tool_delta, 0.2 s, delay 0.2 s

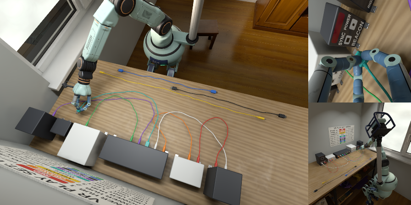R -467 805 340, -33 62 -71, 30 78 55, 6, tips 0 -4 140, 14 4 144, -14 4 144. Base. Camera 1649, -5 91 41, 100 6 0

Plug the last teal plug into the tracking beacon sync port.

R503491530506491489510t500506497i464489471m537489470
